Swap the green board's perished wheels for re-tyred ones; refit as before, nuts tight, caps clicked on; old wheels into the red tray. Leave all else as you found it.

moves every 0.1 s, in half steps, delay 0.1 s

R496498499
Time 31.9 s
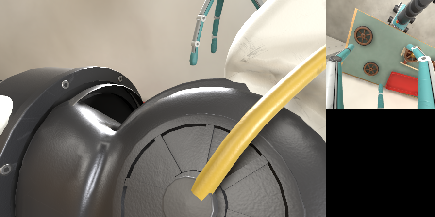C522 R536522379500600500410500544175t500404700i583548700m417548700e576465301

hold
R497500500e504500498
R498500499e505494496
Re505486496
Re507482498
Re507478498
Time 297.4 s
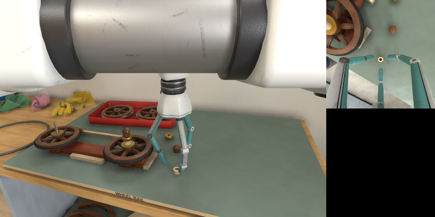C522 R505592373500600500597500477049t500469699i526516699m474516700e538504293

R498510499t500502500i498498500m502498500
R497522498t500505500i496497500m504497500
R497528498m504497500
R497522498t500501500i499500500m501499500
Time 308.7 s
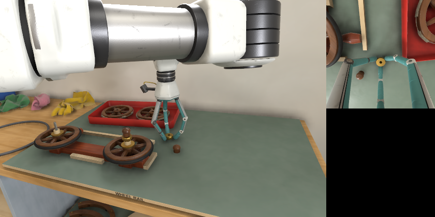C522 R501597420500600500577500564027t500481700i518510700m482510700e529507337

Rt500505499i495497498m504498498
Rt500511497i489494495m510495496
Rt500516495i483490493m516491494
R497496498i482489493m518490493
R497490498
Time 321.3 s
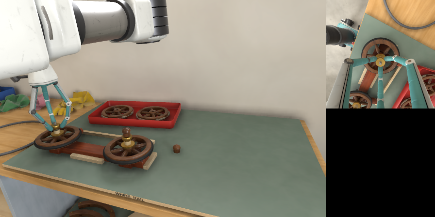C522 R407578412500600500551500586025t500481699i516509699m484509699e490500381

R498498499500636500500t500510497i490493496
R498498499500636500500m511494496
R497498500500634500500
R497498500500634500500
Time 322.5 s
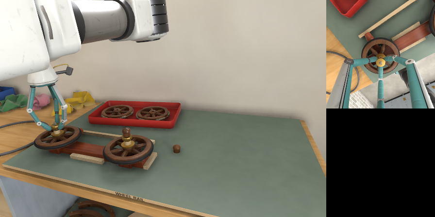C522 R407578412499600500504500400024t500482699i516510699m484510699e490499381

R497498500498636499500t500512496i485489494m515490494
R497498500500634500500i484489494m516489494
R498498499501634498500e501492498
R498498499501634498500i483489493
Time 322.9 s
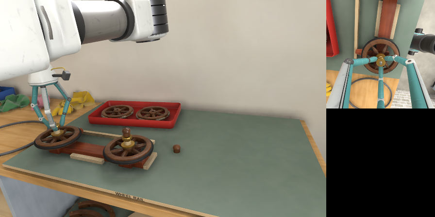C522 R407578412499600500427499432024t500482699i517509699m485510699e489499381

R498498499500632500500
R498498499500616500500
R498498499500592500500t500511497i485492495m512490495
R498498499500554500500t500509498i487493496m510491496
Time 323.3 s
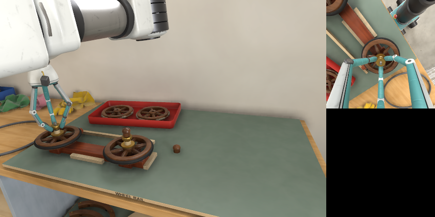C522 R407578412500600500400500504024t500482699i517509699m485510699e490498381

R498498499500524500500t500508498m509492497
Ri488493496
Rm509492496
Rt500510497i487492495m511491495
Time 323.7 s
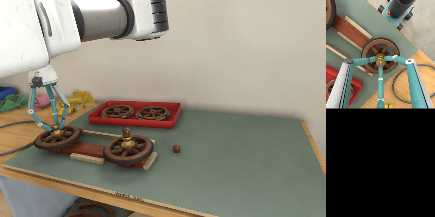C522 R407578412500600500402500520025t500481699i517509699m484509699e490498381

Rt500508498i489494497m509493497
R497498500500494500500t500503499i496498499m503498499
R497498500500484500500t500499500i501500500m499500500
R497498500500460500500t500498500i501500500m499501500
R497498498500432500500t500498500i502500500m498501500
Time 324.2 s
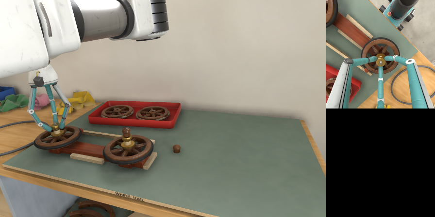C522 R407578412499600500401499514027t500480699i518511700m483510699e490498381

R497498498501402498500t500498500i502501500m498502500
R497498498501380498500t500497500i503502500m496502500
R497498498500368500500t500497500
R497498498500364500500e504498498
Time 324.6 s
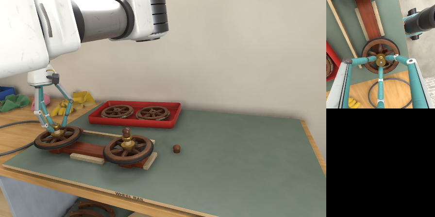C522 R407578412500600500412500452034t500477699i521512700m480512699e490499381

R498498499500364500500t500498500m499501500
R497498500501364498500
R496498499500362500500m499500500
R496498499500362500500
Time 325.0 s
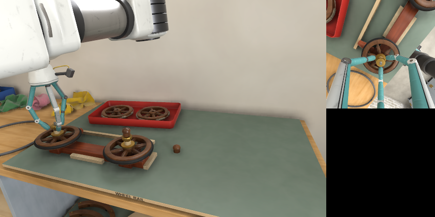C522 R407578412500600500479500402037t500475699i522513700m479513699e489499381

R498498499500364500500
R498498499500364500500
R498500499500364500500
R498500499500362500500
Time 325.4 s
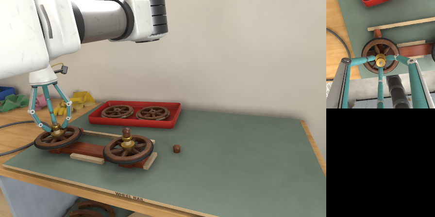C522 R407578412500600499561499421038t500475699i522513700m478512699e489499381

R498498499502362501500
R497498498502362501500e501496498
R497498498500364500500
R497498498501364498500
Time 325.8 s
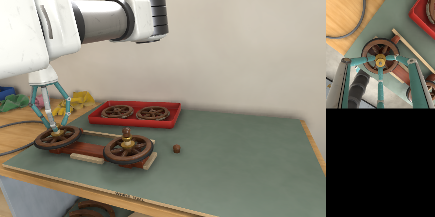C522 R407578412500600500600500496038t500475699i522513700m478512699e489500381

R498498499500364500500
R498498499500362500500
R498498499500362500500
R497498498500364500500
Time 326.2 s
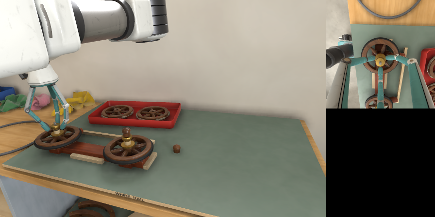C522 R407578412500600500567500574038t500475699i522513700m478512699e489499381

R497498498500364500500
R498500499500364500500
R497500500500362500500
R497498500500366500500
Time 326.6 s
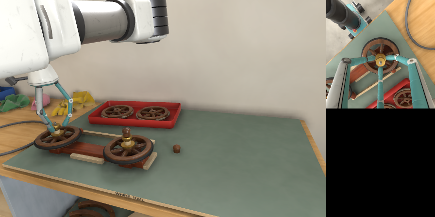C522 R407578412500600500487500599038t500474699i522513700m478512699e490500381

R496498499500384500500
R497498498500408500500
R497498498501444498500
hold
